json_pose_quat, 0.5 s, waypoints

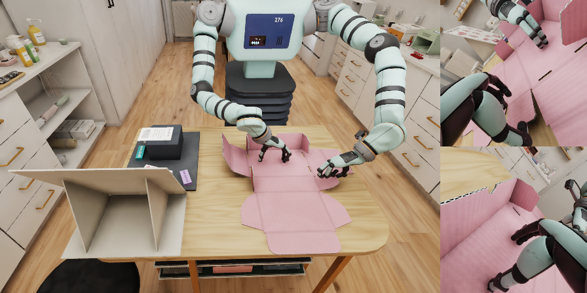R 488 -13 14, 1 2 -100, -1 100 2, 70, tips 13 -4 104, 17 78 106, 3 79 105. L 591 145 21, 3 -14 -99, -18 97 -14, 31, tips 12 -9 92, 13 -68 91, 5 -37 62. Base. Camera 1079 -216 565, -77 2 -64, 3 100 0
{"right": {"position": [0.488, -0.013, 0.014], "rotation": [0.007, -0.003, 1.000, 0.008], "gripper": 0.070, "thumb": [0.013, -0.004, 0.104], "index": [0.017, 0.078, 0.106], "middle": [0.003, 0.079, 0.105]}, "left": {"position": [0.591, 0.145, 0.021], "rotation": [0.008, -0.089, 0.994, -0.070], "gripper": 0.031, "thumb": [0.012, -0.009, 0.092], "index": [0.013, -0.068, 0.091], "middle": [0.005, -0.037, 0.062]}, "base": [0.000, 0.000, 0.000]}

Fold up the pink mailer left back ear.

{"right": {"position": [0.488, -0.015, 0.000], "rotation": [0.003, -0.002, 1.000, 0.000], "gripper": 0.055, "thumb": [0.013, 0.005, 0.106], "index": [0.017, 0.076, 0.107], "middle": [0.003, 0.078, 0.105]}, "left": {"position": [0.591, 0.119, 0.045], "rotation": [0.005, -0.090, 0.993, -0.072], "gripper": 0.014, "thumb": [0.013, -0.015, 0.090], "index": [0.013, -0.064, 0.091]}}
